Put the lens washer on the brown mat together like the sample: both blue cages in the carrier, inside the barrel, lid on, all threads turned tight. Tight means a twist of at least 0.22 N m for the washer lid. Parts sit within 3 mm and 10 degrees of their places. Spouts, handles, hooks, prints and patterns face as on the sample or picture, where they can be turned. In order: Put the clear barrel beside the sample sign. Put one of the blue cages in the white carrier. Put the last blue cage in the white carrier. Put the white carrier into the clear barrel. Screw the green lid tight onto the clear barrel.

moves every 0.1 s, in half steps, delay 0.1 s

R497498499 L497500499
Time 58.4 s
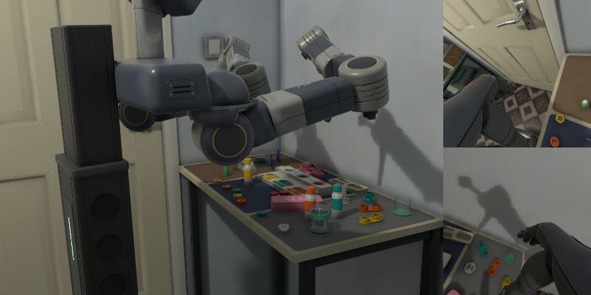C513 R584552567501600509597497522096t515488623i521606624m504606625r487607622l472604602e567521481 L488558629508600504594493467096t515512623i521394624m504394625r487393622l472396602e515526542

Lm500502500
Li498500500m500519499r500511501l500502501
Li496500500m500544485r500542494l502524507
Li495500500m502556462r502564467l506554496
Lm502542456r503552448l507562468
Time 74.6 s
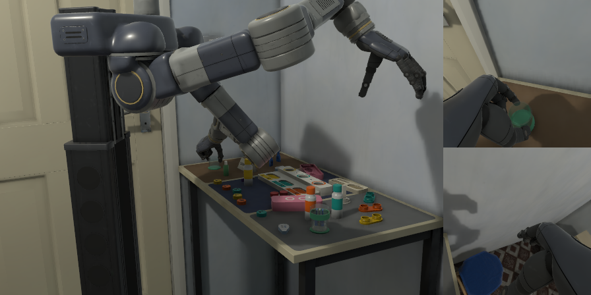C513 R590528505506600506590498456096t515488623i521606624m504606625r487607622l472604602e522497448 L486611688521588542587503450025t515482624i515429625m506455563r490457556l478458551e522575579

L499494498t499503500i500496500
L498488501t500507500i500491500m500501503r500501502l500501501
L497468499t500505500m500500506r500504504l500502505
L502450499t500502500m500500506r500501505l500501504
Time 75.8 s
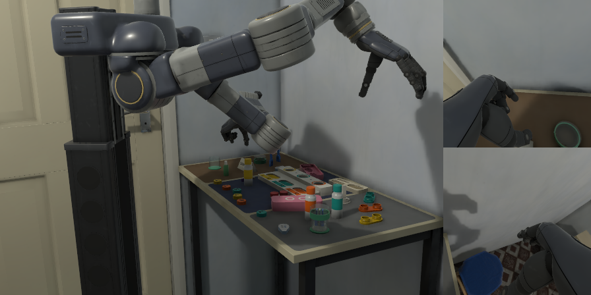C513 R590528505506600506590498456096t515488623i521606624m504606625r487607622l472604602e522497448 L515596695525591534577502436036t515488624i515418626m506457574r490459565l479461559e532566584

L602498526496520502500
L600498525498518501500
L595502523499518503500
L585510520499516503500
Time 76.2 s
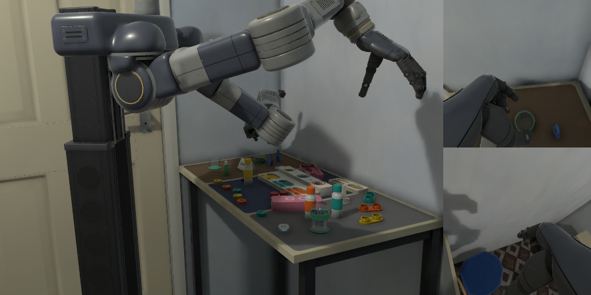C513 R590529505506600506590498456096t515488623i521606624m504606625r487607622l472604602e522497448 L538596701528592528567502426036t515488624i515418626m506457574r490460566l479461560e535561589

L553520512498510501500
L521526504500504500500
L503518501500502500500
L497506499
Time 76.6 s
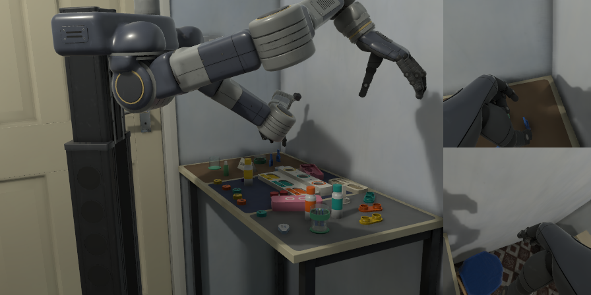C513 R590529505506600506590498456096t515488623i521606624m504606625r487607622l472604602e522497448 L551600704528593524560503420036t515488624i515418626m506457574r490460566l479461560e536560593

hold
hold
L497500499t500496500i500504500
L497502499t500495500i500505500
L499506498t500495500
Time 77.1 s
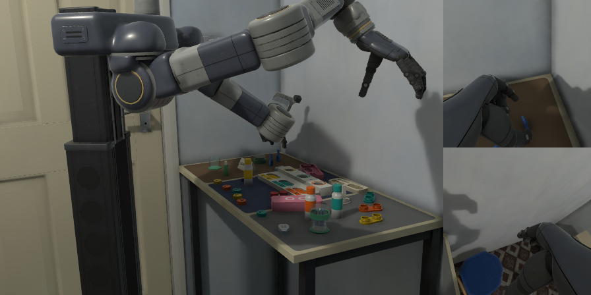C513 R590528505506600506590498456096t515488623i521606624m504606625r487607622l472604602e522497448 L551602704528593524560503420035t515488624i515419626m506457574r490460566l479461560e536560593

L499508498t500496500i500505500
L498508496502500499500t500496500i500505500
L498510496i500506500
L499510498t500496500i500506500
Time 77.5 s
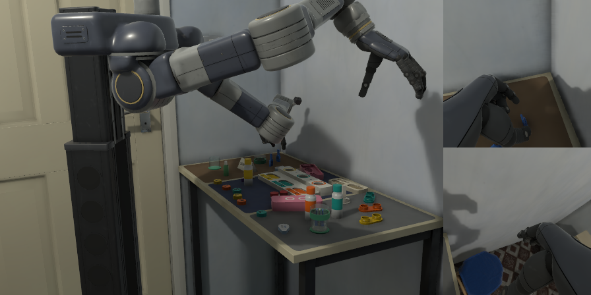C513 R590528505506600506590498456096t515488623i521606624m504606625r487607622l472604602e522497448 L551604704528593524560503420026t515482624i515425626m506457574r490460566l479461560e535561593

L497510499t500496500i500506500
L497508499t500496500i500506500
L497506499t500496500i500506500
L497506499t500496500i500506500
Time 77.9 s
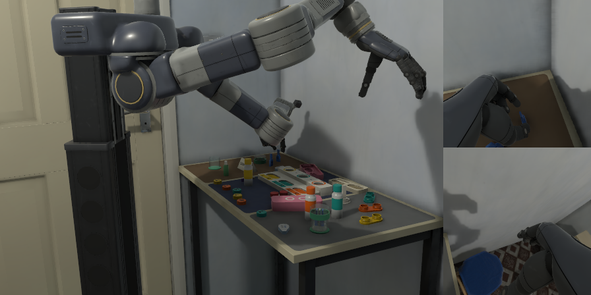C513 R590528505506600506590498456096t515488623i521606624m504606625r487607622l472604602e522497448 L551606704528593525560503420018t515478624i515432626m506457574r490460566l479461560e534562593

L497504499t500496500i500506500
Lt500495500i501506500
Lt500495500i501507500
Lt500495500i501507500
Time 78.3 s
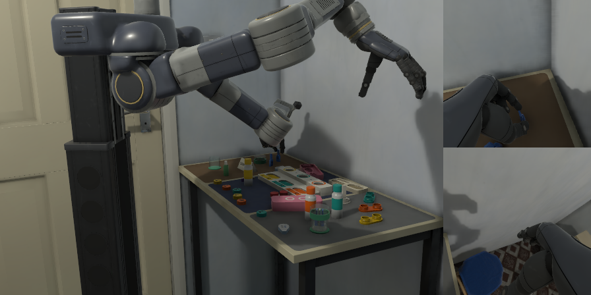C513 R590528505506600506590498456096t515488623i521606624m504606625r487607622l472604602e522497448 L551607704528593525560503420010t515473624i516439626m506457574r490460566l479461560e534562593

Lt499495500i500507500
Lt499495500i500506499
Lt500498499
L499494498t501494498i501508497m500500498r500500498l500500498
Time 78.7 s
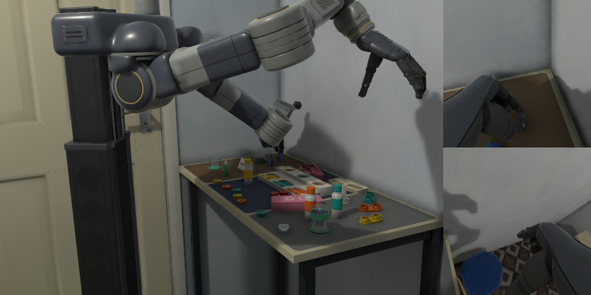C513 R590528505506600506590498456096t515488623i521606624m504606625r487607622l472604602e522497448 L551607704528593525560503420003t515469625i516445626m506457574r490460566l479461560e534562593

L499488498t501492498i501509497m500500497r500500497l501500497
L498470496t501490497m500500497
L499452494499502498500t501490498m500500497r500500497l501499497
L508434477499508498500t501491498m500500497r500500497
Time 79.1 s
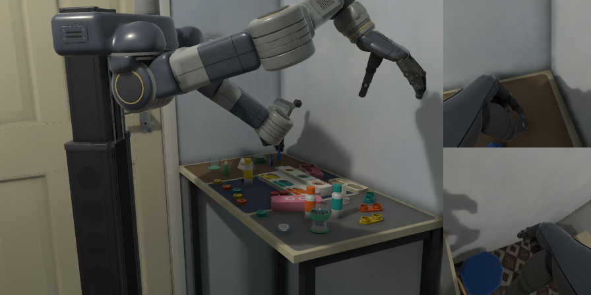C513 R590528505506600506590498456096t515488623i521606624m504606625r487607622l472604602e522497448 L551605704528593525560503420002t515469624i516447626m506457572r491460563l479461557e535561593

L517426458500516500500i502509497m500500497l500500498
L526424443500522500500m500500497r499500497l500500498
L529426435500524500500
L530432437500522500500m500500497r500499498l500499498
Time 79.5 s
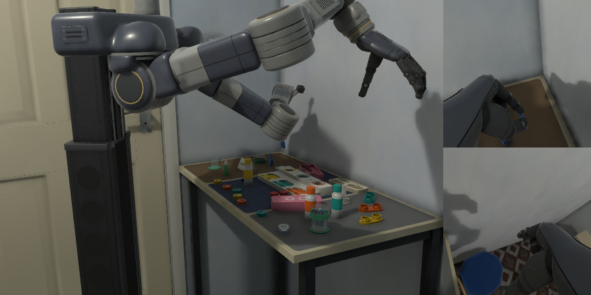C513 R590528505506600506590498456096t515488623i521606624m504606625r487607622l472604602e522497448 L555589696531593521551502414002t515468625i517446626m506457568r490460560l479460554e538557585

L526438443500520500500
L519454457500516500500
L511470474500510500500m500499499r499499499l500499499
L503484488500506500500
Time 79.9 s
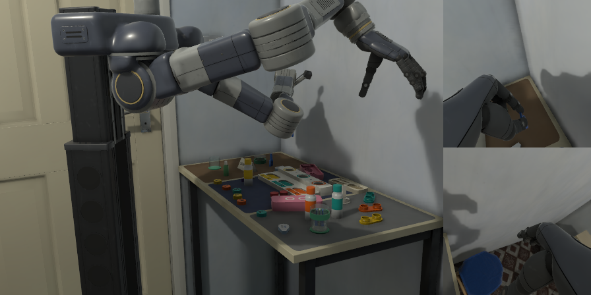C513 R590529505506600506590498456096t515488623i521606624m504606625r487607622l472604602e522497448 L562576683534593516537503407002t515468625i517446626m506457565r491459558l479460553e540553576

L500494496
hold
hold
hold
B493504497
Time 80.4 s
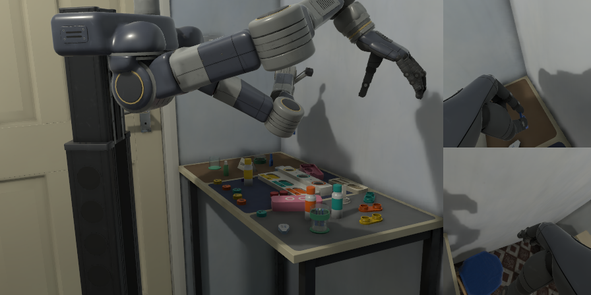C513 R590528505506600506590498456096t515488623i521606624m504606625r487607622l472604602e522497448 L562575682534593516535503406002t515468625i517446626m506456565r490458558l478459552e540552575

B481511492
Lt502492498r500499500 B468518486
B459524482
B453528480
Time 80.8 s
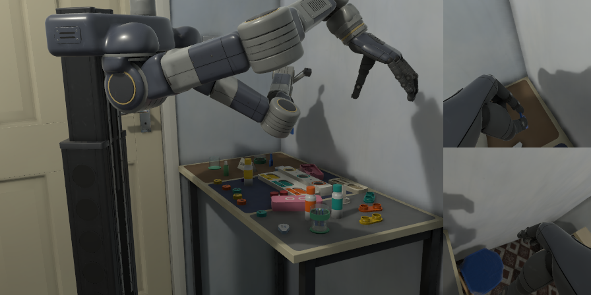C513 R583529506505600506589498454096t515488623i521606624m504606625r487607622l472604602e513497452 L560575683534593515533503405002t515468625i517446626m506456565r490458558l478459552e534552579

B451529479
B453528479
B459524481
L502500495500500500500 B468519485
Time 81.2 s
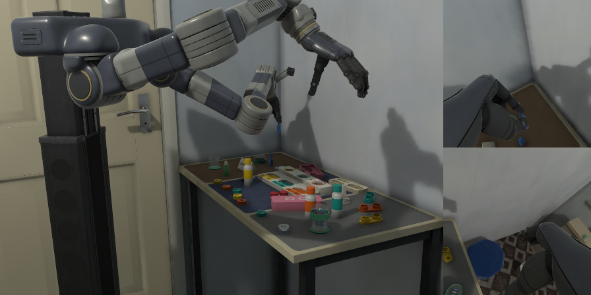C513 R560528515507600505585497448096t515488623i521606624m504606625r487607622l472604602e488497464 L549574693536593512527503404002t516468625i517446626m506456565r490458558l478459552e517552589

L502498495 B479512491
hold
L502498495
hold
